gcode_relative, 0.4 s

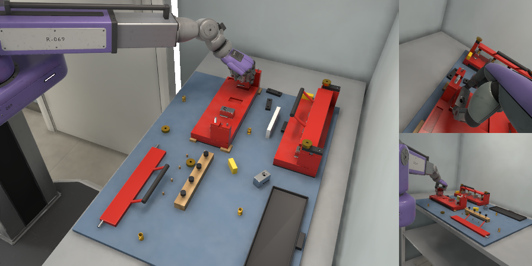R 605 516 77, 5 21 -98, 100 6 7, 18, tips 17 19 122, 15 72 123, 7 33 70, -8 29 64, -17 31 56. Base. Camera 941 -473 820, -33 64 -69, 89 46 0

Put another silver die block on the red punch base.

G91 G1 X-0.7 Y-0.8 Z-4.4 A0.0 B0.0 C0.0 S3.3
